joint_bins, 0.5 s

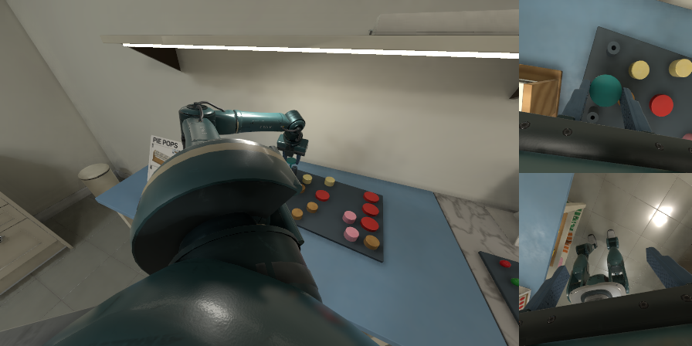R joints 129 41 -92 116 -54 97 -103, 327 -130 403, 0 0 -100, 0 -100 0, 110. L joints 101 102 -110 95 -109 68 -131, 340 647 149, 20 28 -94, 78 -63 -2, 43. Torso joints 481. Base. Head 75 39. Camera 51 83 571, 20 76 -62, 97 -25 0

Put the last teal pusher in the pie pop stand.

128 128 128 128 128 128 128 255 151 162 172 143 127 190 101 81 128 128 128 128 128 128
